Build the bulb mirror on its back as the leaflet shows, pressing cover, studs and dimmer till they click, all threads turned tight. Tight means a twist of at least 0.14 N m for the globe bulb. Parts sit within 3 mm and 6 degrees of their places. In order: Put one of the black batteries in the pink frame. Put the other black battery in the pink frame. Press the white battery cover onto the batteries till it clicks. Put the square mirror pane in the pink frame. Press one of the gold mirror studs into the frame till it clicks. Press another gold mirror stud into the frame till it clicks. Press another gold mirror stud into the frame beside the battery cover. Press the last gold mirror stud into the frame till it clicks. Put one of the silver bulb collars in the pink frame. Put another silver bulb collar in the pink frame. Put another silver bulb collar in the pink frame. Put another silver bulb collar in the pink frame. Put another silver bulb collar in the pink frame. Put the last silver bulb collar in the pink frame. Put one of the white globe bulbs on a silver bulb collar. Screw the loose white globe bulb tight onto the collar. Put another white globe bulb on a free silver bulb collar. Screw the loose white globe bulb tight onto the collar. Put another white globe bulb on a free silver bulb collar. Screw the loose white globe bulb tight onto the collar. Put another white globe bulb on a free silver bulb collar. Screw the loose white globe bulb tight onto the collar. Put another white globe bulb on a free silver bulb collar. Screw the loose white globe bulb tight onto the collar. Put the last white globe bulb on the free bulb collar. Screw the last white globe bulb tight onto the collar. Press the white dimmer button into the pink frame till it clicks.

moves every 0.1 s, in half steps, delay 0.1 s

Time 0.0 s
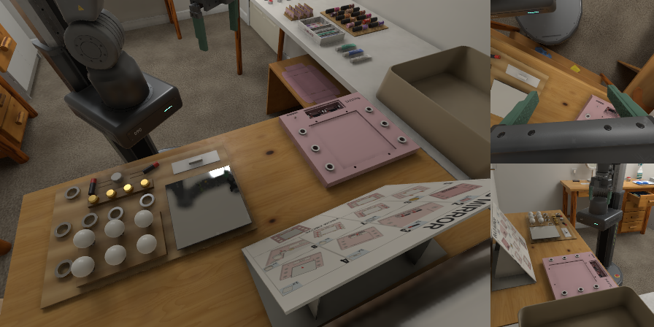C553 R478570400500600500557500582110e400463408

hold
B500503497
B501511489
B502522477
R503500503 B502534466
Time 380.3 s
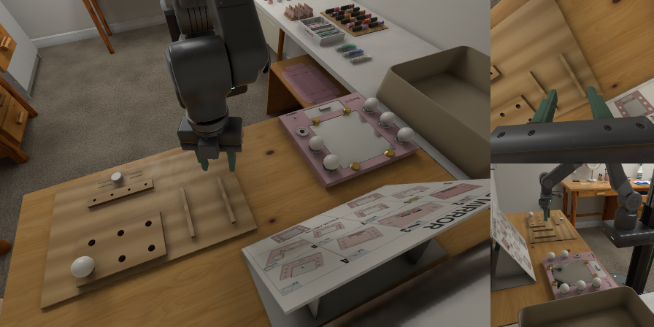C553 R477603322500600500600500497048e474481392

R396498432499458502500
R396498432497460501500
R396500432497460501500
R396500432499460502500
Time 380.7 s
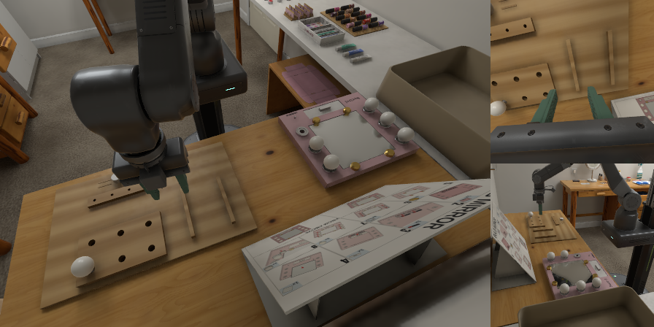C553 R453603307501600500596499528048e464487381

R398498433499460502500
R398498433500460500500
R396498432500458500500
R398504433497460501500
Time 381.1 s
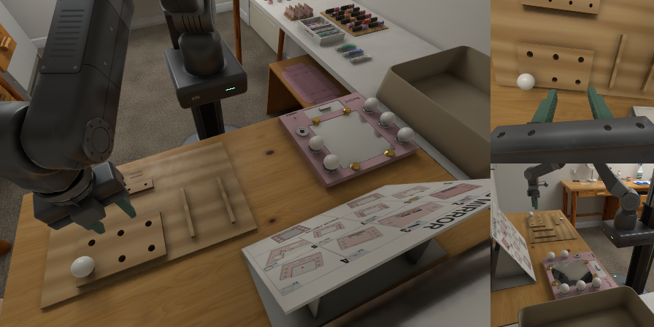C553 R430603292501600501583499556048e452496371

R403512437497462501500
R424530450499468502500
R454552469499480502500
R479556486498492499500
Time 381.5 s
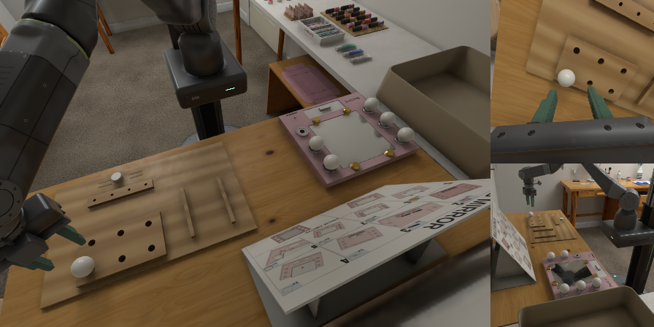C553 R411608279500600501565499576048e441511360

R494542498498498499500
R499524502
R501510503
hold
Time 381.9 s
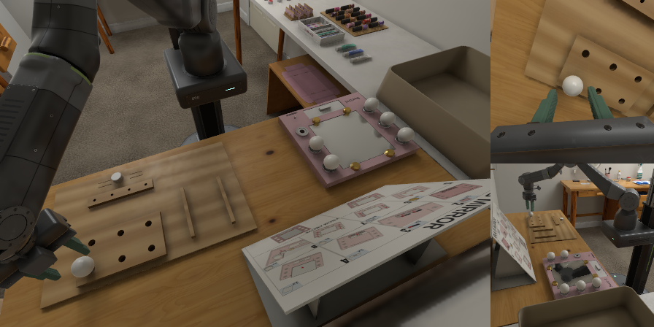C553 R409617278501600500564499577048e439518356

hold
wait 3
R505496504
hold
hold
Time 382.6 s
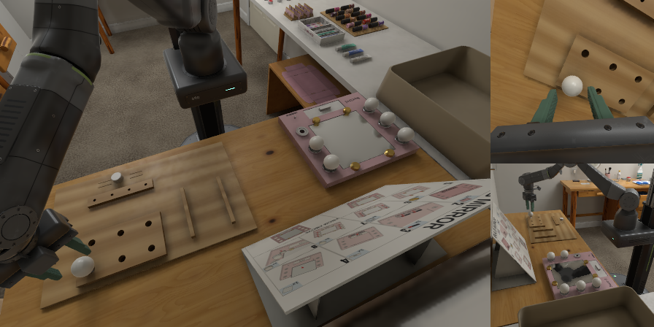C553 R410617278501600500564500577048e439518356

R502498501
hold
hold
R501506503
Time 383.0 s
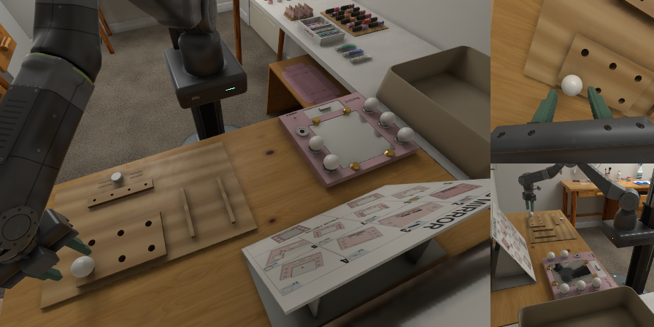C553 R410617278501600500564500577048e440518356

R501518503
R501530503
R501534503
R502532501
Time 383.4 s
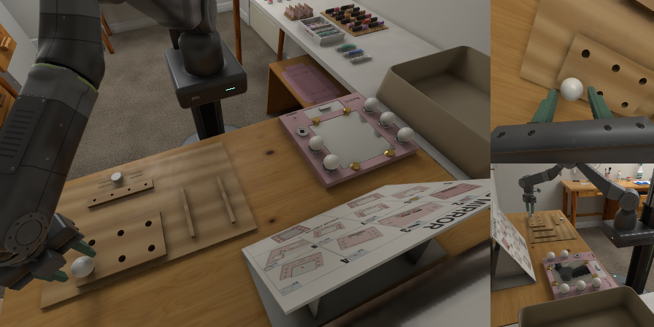C553 R410622278501600500564499577048e439520355

R501524503
R499514502
R499506502
hold
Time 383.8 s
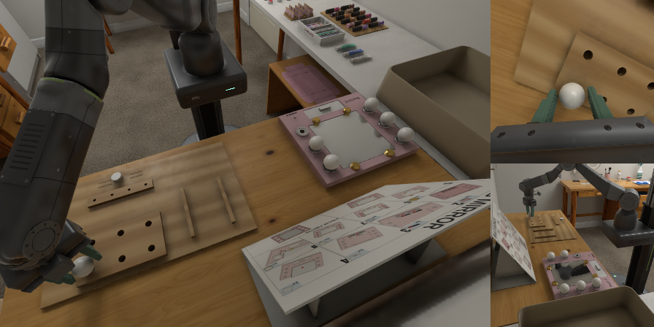C553 R410627278501600500564499577048e439523354

hold
R501498503500500500494
hold
hold
R501496503499500502494
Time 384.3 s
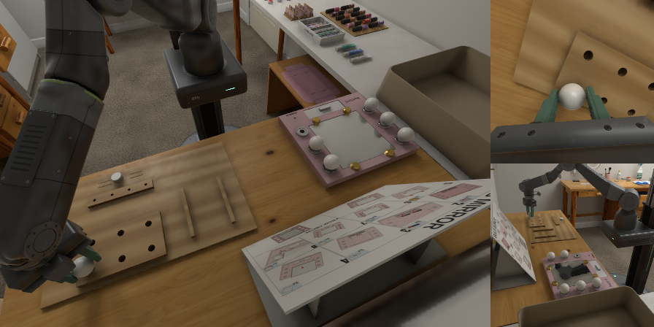C553 R410627278501600500564499577042e439523353

hold
R501498503500500500494
hold
hold
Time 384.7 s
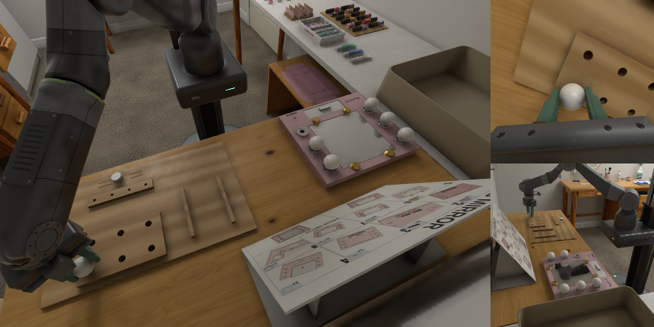C553 R410627278500600500564500577038e439523353

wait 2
R502480501
R501458503
R506436506498496499500
R518430517500488500500
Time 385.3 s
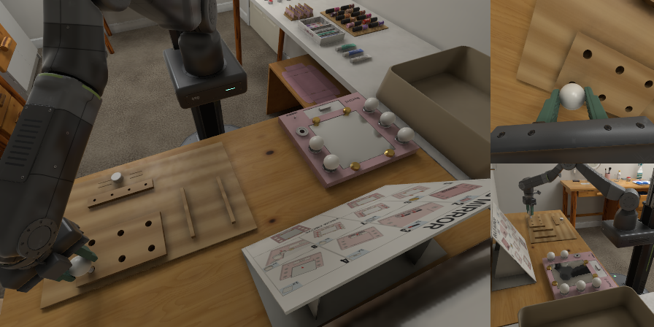C553 R410623278500600500564500577038e439521354

R549446540500466500500
R581470564500444500500
R597484576500434500500
R598490578500432500500
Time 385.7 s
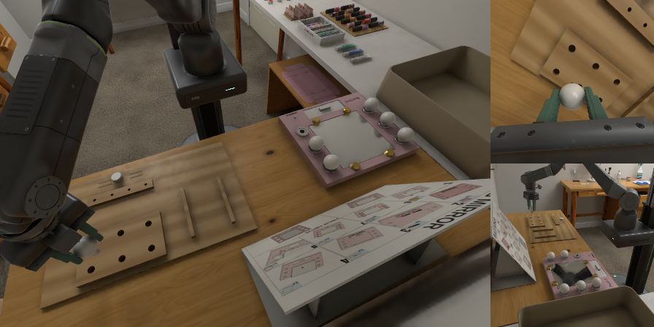C553 R420612286500600500543500590038e445507362

R598492578502432501500
R598494578502432501500
R596496578501430498500
R596496578501430498500
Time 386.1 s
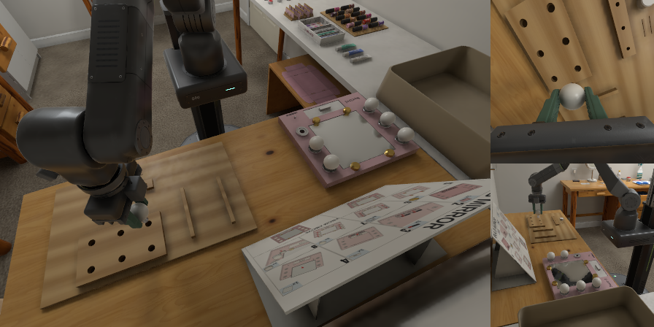C553 R442611302500600500491500600038e457494373

R596498578500430500500
R597498576500430500500
R595498575501430498500
R594498577501432498500
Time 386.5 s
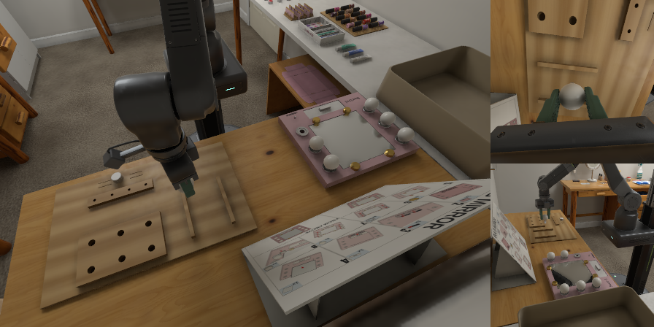C553 R463611319500600500441500581038e468486384

R594498577500432500500
R595498575500430500500
R595498575501430498500
R594500577503430499500
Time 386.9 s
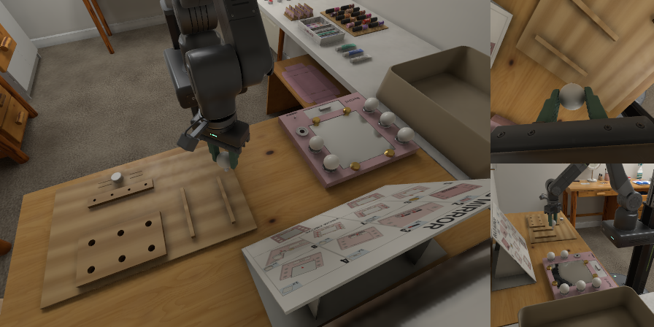C553 R484610335500600500408500539038e478480394

R595498575500430500500
R595498575500432500500
R595498575501432498500
R595500575501432498500
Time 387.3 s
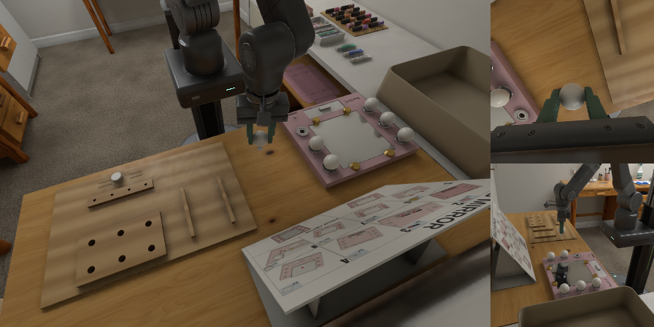C553 R506610352499600500401499486038e488478405

R593500574501432498500
R590504571503438499500
R575516560503456499500
R558526547501476498500
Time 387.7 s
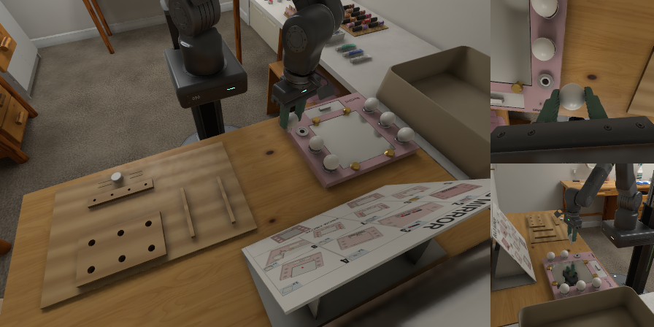C553 R526611368499600500421500439038e497477414

R540524531501490498500
R525520519
R510510508500500500500
R501502503
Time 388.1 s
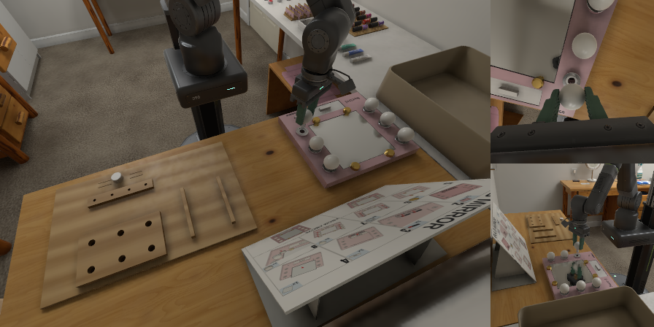C553 R536616376500600500428500430038e505481416

hold
hold
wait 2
R494498498
hold
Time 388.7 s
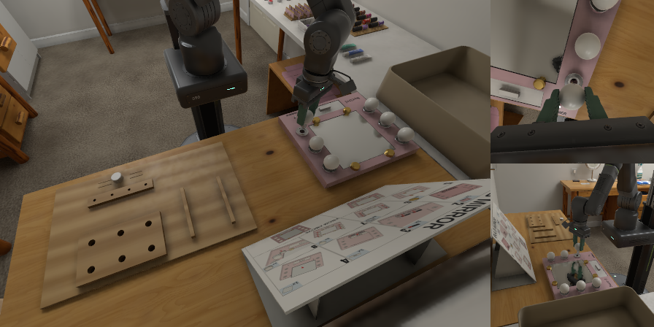C553 R537617376500600500428500430038e506481416

hold
R497500501
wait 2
R498508499
R498520499
